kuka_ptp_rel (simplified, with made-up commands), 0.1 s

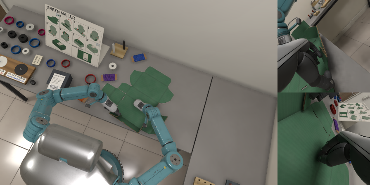R joints 75 27 -86 84 78 -38 -40, 552 -24 18, 32 2 -95, 5 100 4, 0, tips 15 43 124, 22 51 123, 4 50 122. L joints 40 39 -45 112 73 -68 -34, 409 93 29, 1 -9 -100, -12 99 -9, 29, tips 16 -17 107, 16 -78 107, 6 -43 74. Torso joints 272. Base. Camera 146 -209 1381, 32 17 -93, 58 -81 5

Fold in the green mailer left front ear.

R: GRIP(0.1)
L: GRIP(29.6)
